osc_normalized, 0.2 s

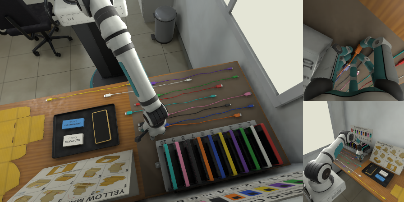R 700 235 835, 0 -2 -100, -93 37 -1, 16, tips 0 -17 146, 38 -11 145, 10 15 147, -8 10 147, -14 -4 147. Base. Camera 864 203 1599, -38 6 -92, 20 98 -2

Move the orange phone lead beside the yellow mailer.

[-0.003, 0.000, -0.003, -0.013, -0.002, 0.000, 0.92, 0.000, 0.021, 0.000, 0.000, 0.000, 0.000, -0.010, -0.013, 0.001, 0.013, -0.017, 0.001, 0.019, 0.007, 0.001, 0.000, 0.000, 0.000]
